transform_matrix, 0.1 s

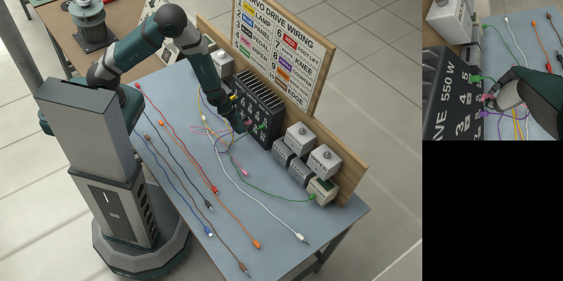R 250 -489 957, 71 -27 -65, -70 -42 -59, 4, tips 15 34 124, 16 60 125, 7 45 63. Base. Camera -734 -624 2158, 57 17 -80, 29 -96 0
matrix: 0.116 -0.695 0.710 0.250 -0.870 -0.416 -0.265 -0.489 0.479 -0.587 -0.653 0.957; gripper: 0.004; thumb: 0.015 0.034 0.124; index: 0.016 0.060 0.125; middle: 0.007 0.045 0.063
base: 0.000 0.000 0.000

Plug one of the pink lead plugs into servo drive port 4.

matrix: 0.116 -0.696 0.709 0.249 -0.869 -0.416 -0.267 -0.489 0.481 -0.585 -0.653 0.957; gripper: 0.000; thumb: 0.015 0.043 0.122; index: 0.017 0.051 0.123
